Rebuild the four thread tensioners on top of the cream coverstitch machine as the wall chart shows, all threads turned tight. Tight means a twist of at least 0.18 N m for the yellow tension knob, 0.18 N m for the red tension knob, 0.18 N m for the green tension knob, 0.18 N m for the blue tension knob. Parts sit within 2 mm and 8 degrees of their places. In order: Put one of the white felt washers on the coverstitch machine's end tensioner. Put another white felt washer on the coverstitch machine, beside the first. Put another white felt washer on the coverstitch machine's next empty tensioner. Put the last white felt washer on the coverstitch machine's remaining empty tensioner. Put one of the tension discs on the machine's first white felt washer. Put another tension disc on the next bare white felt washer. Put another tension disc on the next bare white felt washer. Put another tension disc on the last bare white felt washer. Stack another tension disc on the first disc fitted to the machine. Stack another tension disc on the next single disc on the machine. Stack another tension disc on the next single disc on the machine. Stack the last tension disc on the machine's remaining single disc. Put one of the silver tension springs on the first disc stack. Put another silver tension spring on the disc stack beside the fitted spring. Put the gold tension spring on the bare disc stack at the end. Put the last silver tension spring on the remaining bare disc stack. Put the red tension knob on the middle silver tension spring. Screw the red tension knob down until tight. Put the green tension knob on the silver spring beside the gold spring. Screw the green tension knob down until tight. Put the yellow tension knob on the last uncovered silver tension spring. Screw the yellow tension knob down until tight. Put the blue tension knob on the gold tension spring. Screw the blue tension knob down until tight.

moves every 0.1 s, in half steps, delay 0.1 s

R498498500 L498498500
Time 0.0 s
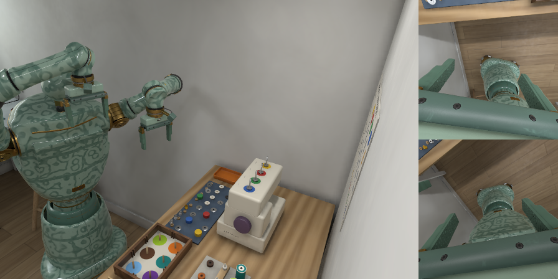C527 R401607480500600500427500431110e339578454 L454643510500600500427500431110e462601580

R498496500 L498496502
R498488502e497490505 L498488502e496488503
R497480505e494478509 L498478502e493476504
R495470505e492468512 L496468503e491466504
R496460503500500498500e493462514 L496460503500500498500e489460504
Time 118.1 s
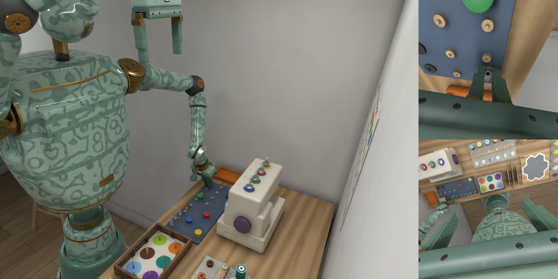C527 R475536418505600497450500413110e413510389 L509707533527594522423507563013e487595559

L500426478498492500500
L500418462494478501500
L501416450492466503500
L502418442492462503500
L502422442492462503500
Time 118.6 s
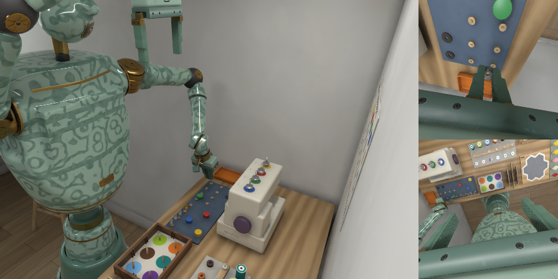C527 R475536418505600497450500413110e413510389 L509688524522595522413509548013e486587563

L502422440490462501500
L502420440490462501500
L504422438492462503500
L508426437492462503500
L511428435490462503500e530476465
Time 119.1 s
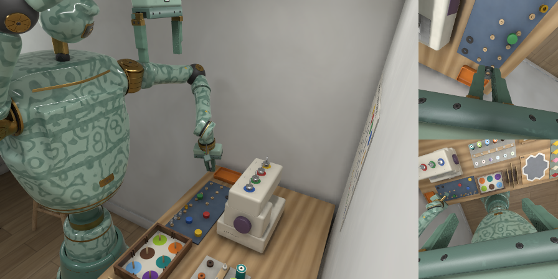C527 R475536418505600497450500413110e413510389 L510668507514597519402511515013e490583559

L515428433490462501500e530474465
L519430432492462501500
L523434430492464503500
L527438428490464503500
L531442429490462501500
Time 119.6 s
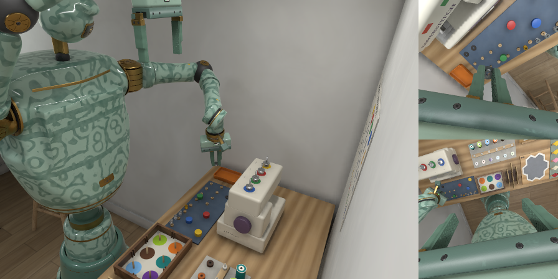C527 R475536418505600497450500413110e413510389 L515650489506599514403509480013e498576548

L533444429490462501500
L537448427490464501500
L543454428490464501500
L551464429490462501500
L561472430490462499500
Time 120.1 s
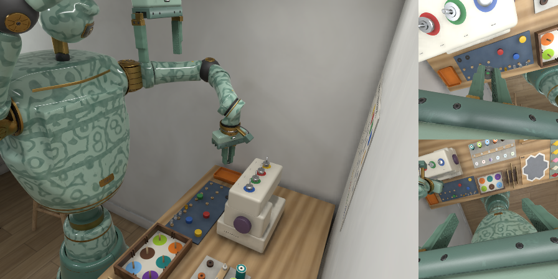C527 R475536418505600497450500413110e413510389 L524638472502600508413505450013e503571536

L565488436490466499500
L568504443492474499500
L555522457494484499500
L530536477496492498500
L513534493
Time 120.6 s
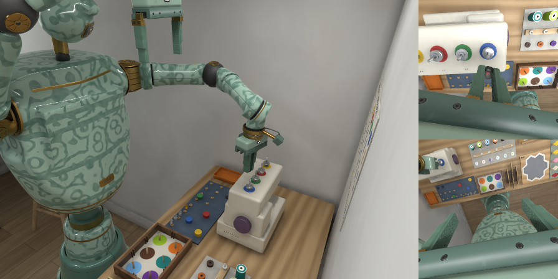C527 R476536417505600497450500413110e413510389 L541636456499600501430500428013e507572519

hold
L500504502
L498500500
hold
hold
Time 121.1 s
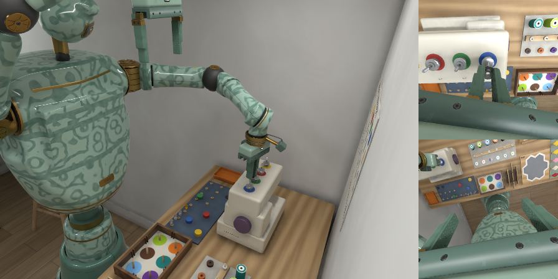C527 R475536418505600497450500413110e413510389 L542641455501600500431500428013e508574517

L500502500
L500504500
L500506500
L500508500
L500510500
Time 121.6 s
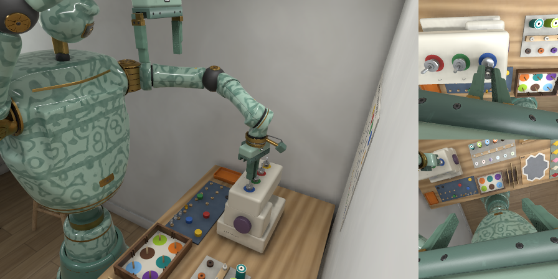C527 R476536418505600497450500413110e413510389 L543642455501600500431500428013e508575517

L498510500
L498506500
hold
hold
L500514500
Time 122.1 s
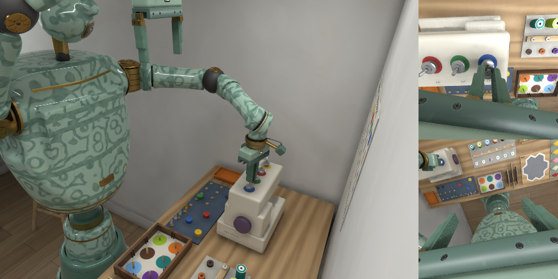C527 R476536418505600497450500413110e413510389 L543644455501600500431500428013e508576517

L500530500
L500530500
L500518500
L498508500
L498502502500500500510
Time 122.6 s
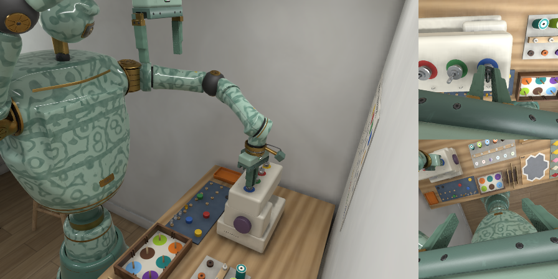C527 R476536418505600497450500413110e413510389 L543649455500600500431500428013e507579516

L498500502500500500509
hold
L500498500
L500492500
L498462500500502500500
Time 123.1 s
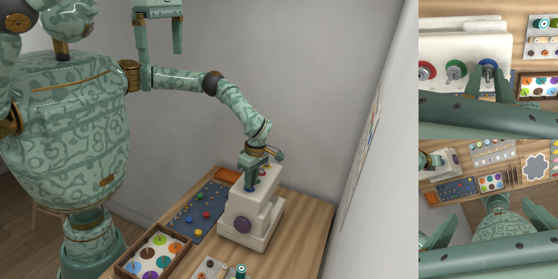C527 R476536418505600497450500413110e413510389 L543650455501600500431500428022e507579516

L494430503500504500500e501458510
L470422515500508500500
L441440528500514500500
L416474540500518500500
L401504544502518502500
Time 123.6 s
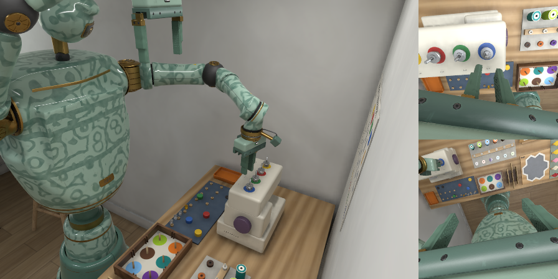C527 R476536417505600497450500413110e413510389 L537635458501600500427500432022e507571523

L399530540502518502500
L400546534502518502500
L403560528500518502500
L407566523500518502500
L414572517500518502500
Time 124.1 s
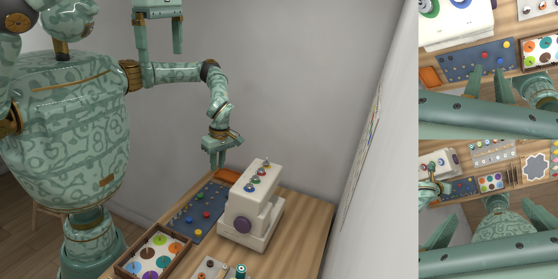C527 R475536417505600497450500413110e413510389 L511643467501600500416501445022e503574537

L418576514500516502500
L423580510500516502500
L425584507500518500500
L429588503500518500500
L436590500500518500500
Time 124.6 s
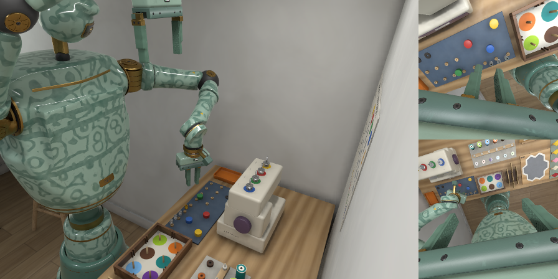C527 R476536418505600497450500413110e413510389 L490664470500600500409500459022e502586537

L442594498500516500500
L444594494498516500500e491560467
L450592495498518500500
L460588496500518500500
L474576497500512500500
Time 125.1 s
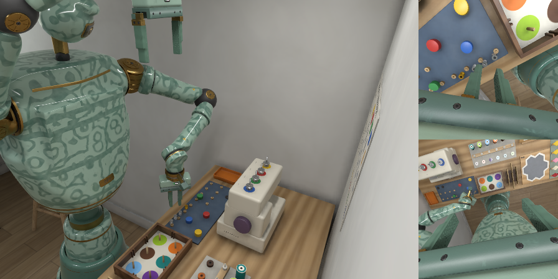C527 R476536418505600497450500413110e413510389 L475689469500600500403500474022e500602529

L488558499498506500500
L496532500
hold
L500498500500500500500
L500498500
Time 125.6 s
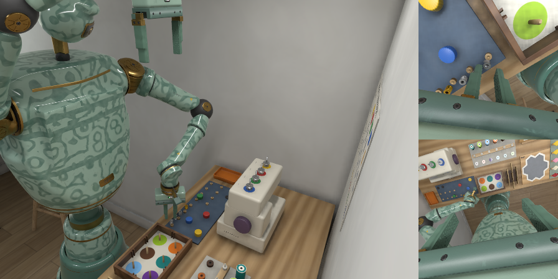C527 R476536418505600497450500413110e413510389 L471702469500600500402500480022e497610525

L502502500
L504512500500490500500
L504522498500482500500
L502528498500486500500
L500528500
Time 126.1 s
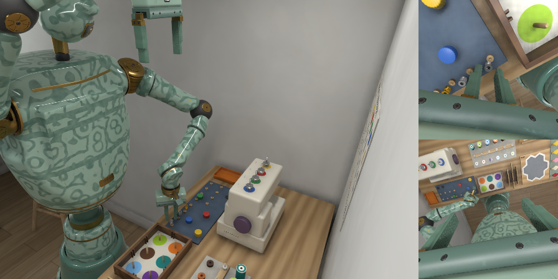C527 R476536418505600497450500413110e413510389 L472705469500600500404500473022e496612525

L500522500
L500514500
L500508500
hold
hold
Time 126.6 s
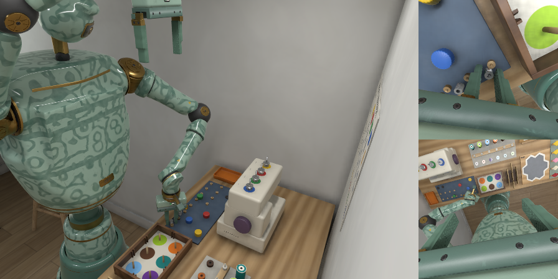C527 R475536418505600497450500413110e413510389 L472709469501600500404501472022e495614524

hold
L498500500
L498498500500500500488
hold
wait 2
L500500502500500500496
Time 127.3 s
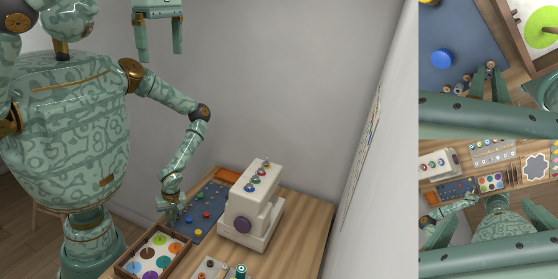C527 R475536418505600497450500413110e413510389 L472709469501600500404501472013e495614524

hold
L502494500
L506468505
L511438509
L528422521500496500500
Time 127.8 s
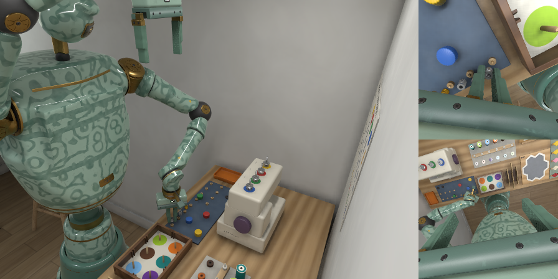C527 R476536417505600497450500413110e413510389 L473705470501600500404501472013e495613525

L545418533500490502500e517434552
L554416540500486502500e512428562
L556418542502486500500
L558420544502486500500
L560420544502486500500
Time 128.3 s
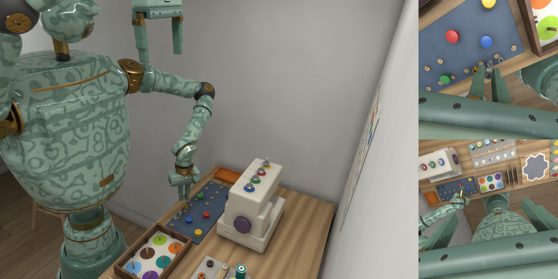C527 R476536418505600497450500413110e413510389 L485683479500600500407500463013e499596539

L562420542500486500500
L562422540500486500500
L567424537500486500500
L571428535502486500500
L577430532502486500500
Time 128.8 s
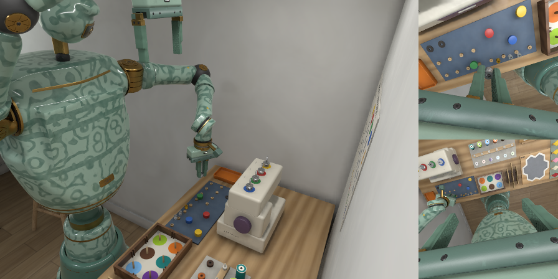C527 R475536418505600497450500413110e413510389 L502663489500600499413500452013e493582555

L580432528502486500500
L584434525500486500500
L586438523500486498500
L589442519500486498500
L589446515502486498500
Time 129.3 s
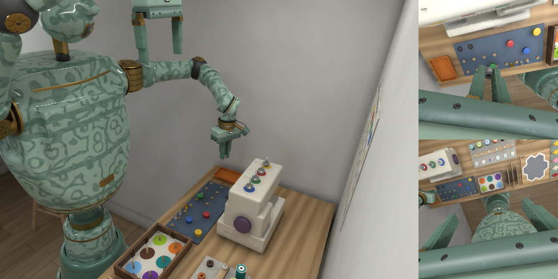C527 R475536418505600497450500413110e413510389 L524646496500600499420500441013e491576559

L594452509502486500500
L598456504500486500500e528482459
L601468494500486498500e534484445
L600480486500488496500
L591502479500490498500
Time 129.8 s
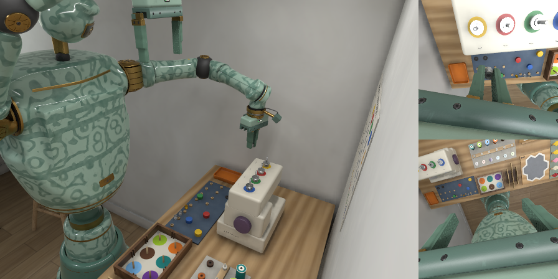C527 R476536418505600497450500413110e413510389 L549635498499600500428499431013e497572549

L575520477500494498500
L546534483
L519536492
L504524498
hold
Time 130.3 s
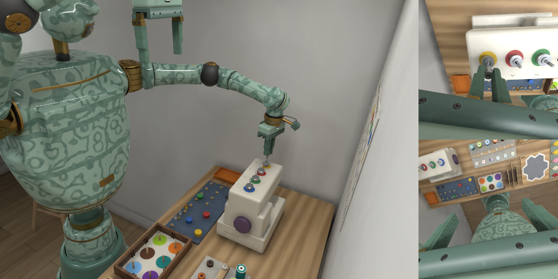C527 R476536417505600497450500413110e413510389 L563641494500600500430500428013e504575534

L498502500
hold
L498500502500498500500
L496502502
L494502501
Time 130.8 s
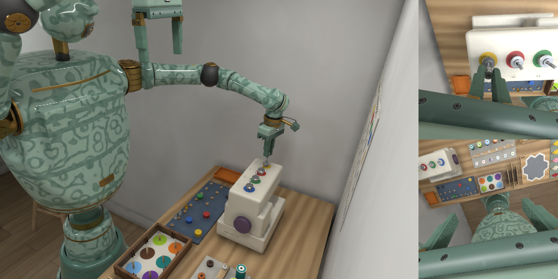C527 R476536418505600497450500413110e413510389 L563641494500600500431500428013e504576534

L496504502
L498504502
L500506500
L500508500
L500510500
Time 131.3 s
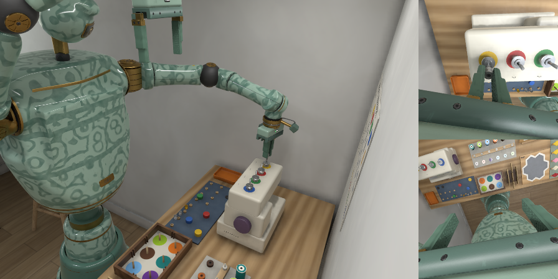C527 R476536418505600497450500413110e413510389 L562643494500600500431500428013e504576535

L498508500
L498504500
hold
hold
L500512500
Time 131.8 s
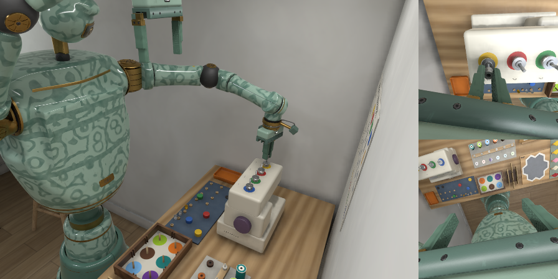C527 R476536418505600497450500413110e413510389 L562644494500600500431500428013e504577535

L500524500
L498522500
L498514500
hold
L500502500500500500510
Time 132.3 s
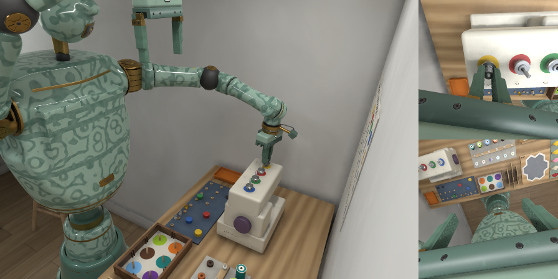C527 R476536418505600497450500413110e413510389 L562649494500600500431500428013e504579534

L500502500500500500509
hold
hold
hold
hold
L498492500
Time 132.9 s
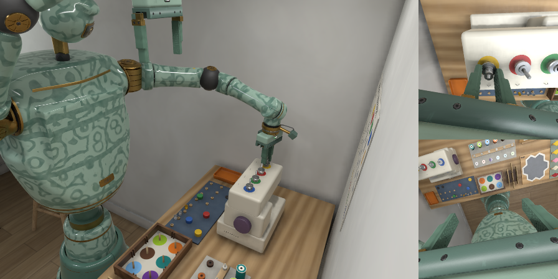C527 R476536418505600497450500413110e413510389 L562649494500600500431500428022e504579534

L498460500
L494430503500498500500
L467426513500492500500
L435444524500486500500
L409476527500482502500e462480581
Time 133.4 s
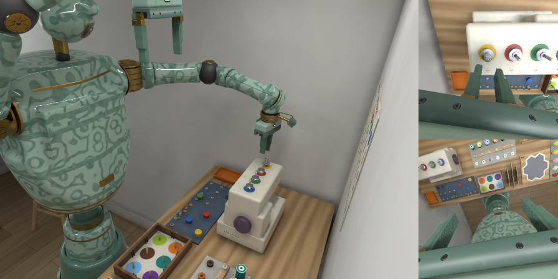C527 R476536417505600497450500413110e413510389 L558637496501600500434500425022e502574539

L395506524500480502500e458490576
L392532513500480502500
L393544501500482502500
L396554494500482504500
L399558488500482504500
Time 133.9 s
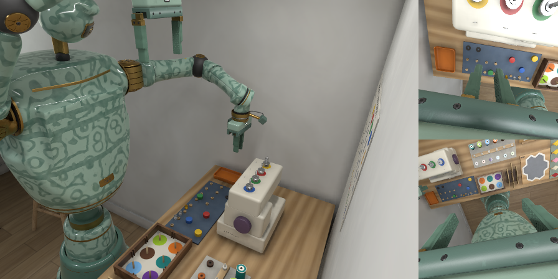C527 R475536418505600497450500413110e413510389 L532641499502600500448501415022e492573557

L403562484500482502500
L406566478500482502500
L412568475500482502500
L414570471500482502500
L419572468500482502500
